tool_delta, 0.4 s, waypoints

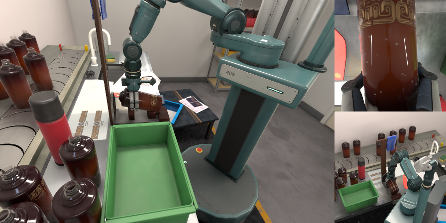R -107 414 617, 0 100 0, 20 0 -98, 56, tips 0 -37 121, 10 35 123, -10 32 123. Camera 492, 5 58 81, 100 -8 0

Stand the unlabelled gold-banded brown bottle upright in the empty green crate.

R509512427500482494485t500533491i500468492m500470492
